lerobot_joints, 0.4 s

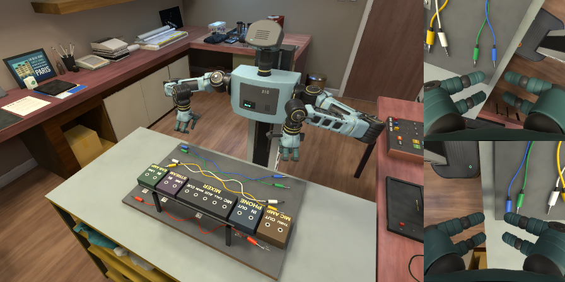R joints 51 73 -36 131 93 -109 54, 353 -278 98, 0 0 -100, 100 0 0, 25, tips 19 -21 109, 19 21 109, -19 20 109, -19 -21 109. L joints 82 62 -63 125 99 -108 88, 375 220 132, 0 0 -100, -91 -41 0, 26, tips 19 21 109, 19 -21 109, -19 -21 109, -19 21 109. Torso joints 573. Base. Camera 1132 319 777, -68 -40 -61, -48 88 -4
{"right_j1.pos": 50.5, "right_j2.pos": 73.0, "right_j3.pos": -35.5, "right_j4.pos": 131.5, "right_j5.pos": 92.7, "right_j6.pos": -109.0, "right_j7.pos": 53.6, "right_grip.pos": 23, "right_thumb_x.pos": 18.6, "right_thumb_y.pos": -20.8, "right_thumb_z.pos": 109.1, "right_index_x.pos": 18.6, "right_index_y.pos": 20.7, "right_index_z.pos": 108.7, "right_middle_x.pos": -18.6, "right_middle_y.pos": 19.9, "right_middle_z.pos": 108.8, "right_ring_x.pos": -18.6, "right_ring_y.pos": -21.0, "right_ring_z.pos": 109.0, "left_j1.pos": 82.2, "left_j2.pos": 61.9, "left_j3.pos": -63.2, "left_j4.pos": 125.3, "left_j5.pos": 98.6, "left_j6.pos": -108.3, "left_j7.pos": 87.9, "left_grip.pos": 23, "left_thumb_x.pos": 18.6, "left_thumb_y.pos": 21.3, "left_thumb_z.pos": 109.3, "left_index_x.pos": 18.6, "left_index_y.pos": -20.6, "left_index_z.pos": 108.8, "left_middle_x.pos": -18.6, "left_middle_y.pos": -20.6, "left_middle_z.pos": 108.8, "left_ring_x.pos": -18.6, "left_ring_y.pos": 20.6, "left_ring_z.pos": 108.8, "t1.pos": 572.9, "forward.pos": 0.0, "left.pos": 0.0, "turn_left.pos": 0.0}

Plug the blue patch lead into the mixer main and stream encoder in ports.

{"right_j1.pos": 49.7, "right_j2.pos": 72.7, "right_j3.pos": -36.2, "right_j4.pos": 132.0, "right_j5.pos": 91.5, "right_j6.pos": -108.3, "right_j7.pos": 54.1, "right_grip.pos": 46, "right_thumb_x.pos": 18.6, "right_thumb_y.pos": -36.8, "right_thumb_z.pos": 119.3, "right_index_x.pos": 18.6, "right_index_y.pos": 38.9, "right_index_z.pos": 120.8, "right_middle_x.pos": -18.6, "right_middle_y.pos": 38.7, "right_middle_z.pos": 121.2, "right_ring_x.pos": -18.6, "right_ring_y.pos": -38.2, "right_ring_z.pos": 121.2, "left_j1.pos": 82.4, "left_j2.pos": 61.8, "left_j3.pos": -63.2, "left_j4.pos": 125.2, "left_j5.pos": 98.8, "left_j6.pos": -108.4, "left_j7.pos": 88.0, "left_grip.pos": 23, "left_thumb_x.pos": 18.6, "left_thumb_y.pos": 21.3, "left_thumb_z.pos": 109.2, "left_index_x.pos": 18.6, "left_index_y.pos": -20.7, "left_index_z.pos": 108.7, "left_middle_x.pos": -18.6, "left_middle_y.pos": -20.7, "left_middle_z.pos": 108.7, "left_ring_x.pos": -18.6, "left_ring_y.pos": 20.7, "left_ring_z.pos": 108.7, "t1.pos": 572.9, "forward.pos": -0.1, "left.pos": 0.2, "turn_left.pos": 0.0}
